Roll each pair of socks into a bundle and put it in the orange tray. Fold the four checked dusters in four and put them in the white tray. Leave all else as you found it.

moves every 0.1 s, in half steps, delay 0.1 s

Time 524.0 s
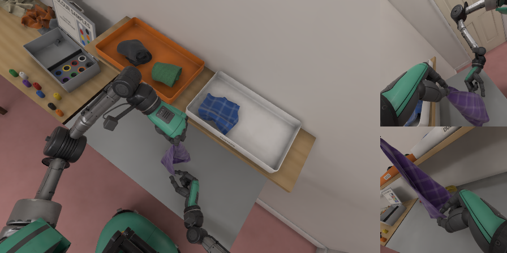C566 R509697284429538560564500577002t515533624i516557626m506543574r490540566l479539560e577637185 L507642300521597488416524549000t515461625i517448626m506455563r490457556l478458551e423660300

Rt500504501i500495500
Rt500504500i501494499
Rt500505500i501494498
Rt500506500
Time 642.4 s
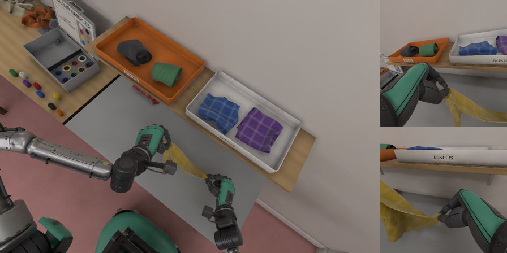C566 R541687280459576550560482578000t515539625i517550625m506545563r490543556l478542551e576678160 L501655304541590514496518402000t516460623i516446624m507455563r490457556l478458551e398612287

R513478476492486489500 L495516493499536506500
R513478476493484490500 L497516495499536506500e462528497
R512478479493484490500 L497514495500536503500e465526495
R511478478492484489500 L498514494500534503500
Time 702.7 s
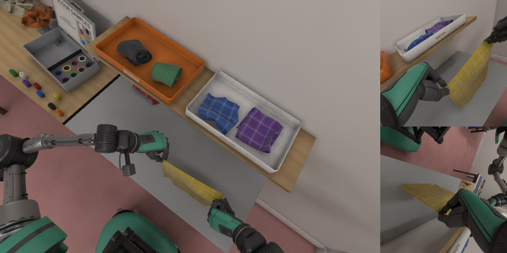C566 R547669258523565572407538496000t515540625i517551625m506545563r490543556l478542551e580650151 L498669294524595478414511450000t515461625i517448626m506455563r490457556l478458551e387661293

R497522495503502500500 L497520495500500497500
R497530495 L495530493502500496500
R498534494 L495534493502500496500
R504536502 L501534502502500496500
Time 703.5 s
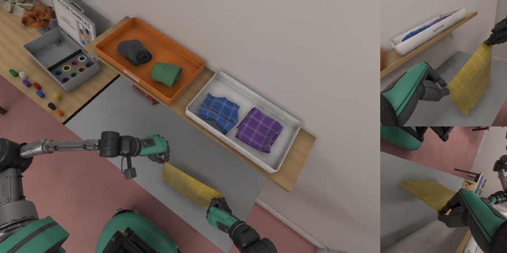C566 R549681261524564573407538497000t515540625i517551625m506545563r490543556l478542551e580653150 L500681297530594481415517451000t515461625i517448626m506455563r490457556l478458551e383663290

R522512531 L522512531504500492500e511506505
R521514530 L522514531504500492500
R521516530 L519516528504500492500
R521520527 L517520527504500492500
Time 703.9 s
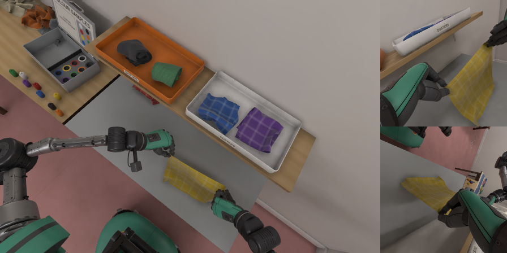C566 R553684268524564573407537497000t515540625i517551625m506545563r490543556l478542551e581655155 L505684303535592484416523452000t515461625i517448626m506455563r490457556l478458551e385665291

R520522525 L517524525506500491500
R517524525 L517526525506498491500
R517524525 L517524525504498492500
R515520521 L512522521504500492500
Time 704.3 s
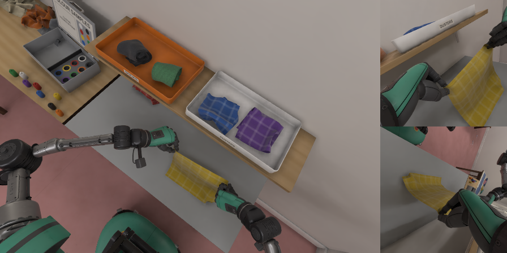C566 R558689273524564573407537497000t515540625i517551625m506545563r490543556l478542551e581657160 L509689309541590487418530452000t515461625i517448626m506455563r490457556l478458551e387669291

R511516516 L509516516
R506510508 L506508508503500498500
hold
hold
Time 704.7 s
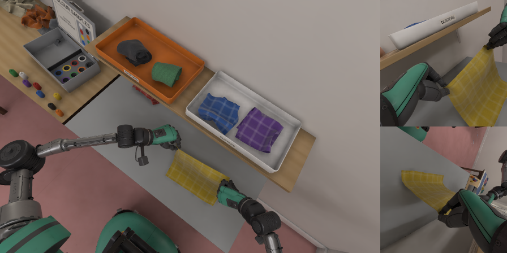C566 R560692277524564573407537497000t515540625i517551625m506545563r490543556l478542551e581659163 L511692312543589489418534453000t515461625i517448626m506455563r490457556l478458551e388671291

hold
hold
hold
hold
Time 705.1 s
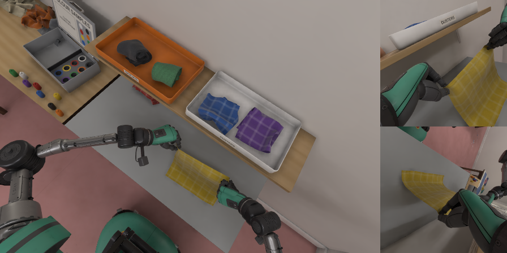C566 R560692276524564573407537498000t515540625i517551625m506545563r490543556l478542551e581659163 L511692312543589489418534453000t515461625i517448626m506455563r490457556l478458551e388671291

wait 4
R505508504 L502506503499498498500
R511516509 L507514507
R517524515e499502513 L512522511502496499500
R521530520 L516524513503496498500
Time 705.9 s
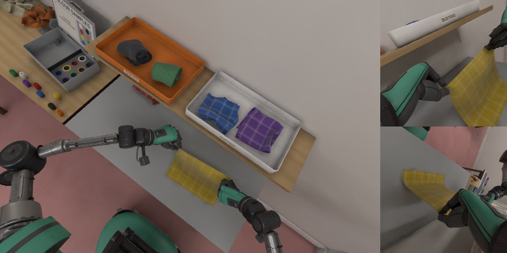C566 R561695278524564573407537498000t515540625i517551625m506545563r490543556l478542551e581660164 L512694313544589490419534452000t515461625i517448626m506455563r490457556l478458551e389672291

R521532520 L516526516502494496500
R520534518499498498500 L516526516500494497500
R520532518 L516528513500496497500
R517536515 L515530511502496496500
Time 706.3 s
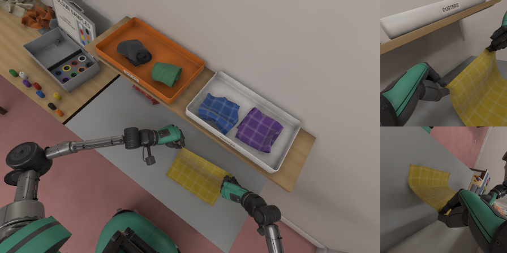C566 R566702282523564573407538496000t515540625i517551625m506545563r490543556l478542551e580662167 L516700317546588492422537449000t515461625i517448626m506455563r490457556l478458551e392675291

R517538510 L511534509503498498500
R515538507 L509534506505500497500
R510536500 L506534501504500495500
R504532495 L500530493
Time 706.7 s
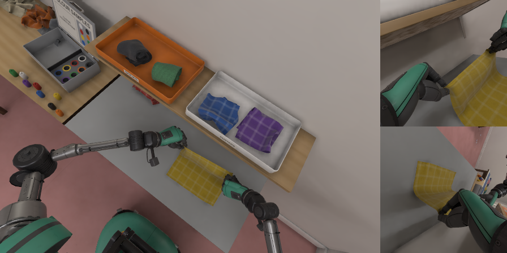C566 R569711284523564573407538496000t515540625i517551625m506545563r490543556l478542551e579665170 L519707318549587495423540450000t515461625i517448626m506455563r490457556l478458551e394679290

R495524486 L492524481502498496500
R488518476 L483520473504500495500
R485518471 L477520467504500495500
R483520473e503496476 L477520467504500495500
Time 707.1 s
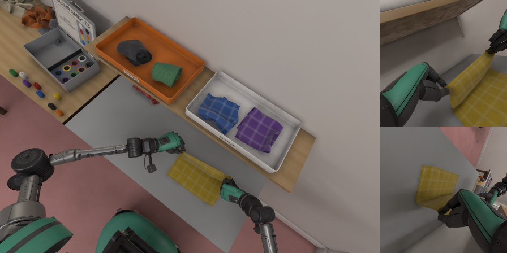C566 R568716281524564573408538497000t515540625i517551625m506545563r490543556l478542551e579667167 L517713314551586497425543450000t515461625i517448626m506455563r490457556l478458551e391682287

R484522474 L480524468502500496500
R486522476 L482526471502500496500
R486524476 L482528474502500496500
R486528476 L481530472502500496500
